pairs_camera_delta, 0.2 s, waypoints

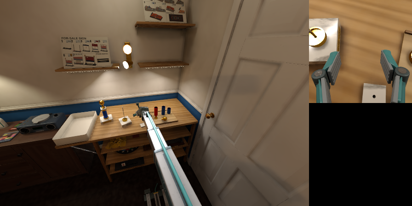R -186 121 1101, -41 24 88, 84 -28 46, 63. Camera 783, 0 -86 -50

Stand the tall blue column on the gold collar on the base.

position x=+67 y=-30 z=+14 rotation rx=-0.5 ry=+4.1 rz=+1.8 grip=-1
